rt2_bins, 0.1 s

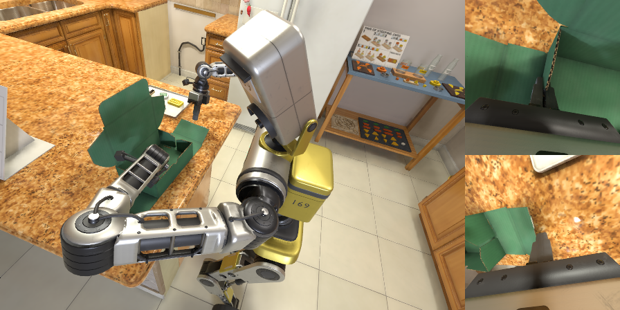R 402 -307 56, 3 28 -96, -10 -95 -28, 0. L 445 99 20, 47 -5 -88, -11 -99 0, 3. Base. Camera 77 496 677, 11 -71 -69, -95 -28 13

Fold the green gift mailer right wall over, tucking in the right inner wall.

0 128 128 128 128 128 128 254 128 128 128 128 128 128 255 128 128 128
